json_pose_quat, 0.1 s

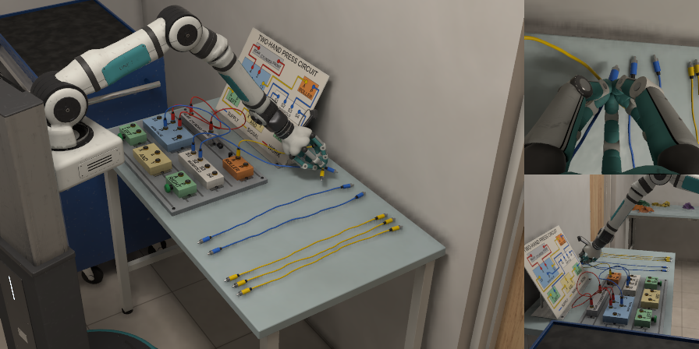R 762 -263 64, 49 -51 -71, -84 -49 -23, 4, tips 0 -10 146, 9 -3 146, 6 9 146, -5 8 145, -9 -3 146. Base. Camera -770 -1561 1346, 58 59 -55, 71 -70 0
{"arm": {"position": [0.762, -0.263, 0.064], "rotation": [0.091, 0.780, -0.496, 0.370], "gripper": 0.004, "thumb": [0.000, -0.010, 0.146], "index": [0.009, -0.003, 0.146], "middle": [0.006, 0.009, 0.146], "ring": [-0.005, 0.008, 0.145], "little": [-0.009, -0.003, 0.146]}, "base": [0.000, 0.000, 0.000]}

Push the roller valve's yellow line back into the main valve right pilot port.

{"arm": {"position": [0.763, -0.263, 0.065], "rotation": [0.092, 0.781, -0.497, 0.368], "gripper": 0.000, "thumb": [0.000, -0.008, 0.145], "index": [0.006, -0.002, 0.144], "middle": [0.004, 0.005, 0.144], "ring": [-0.004, 0.005, 0.144], "little": [-0.007, -0.002, 0.144]}}
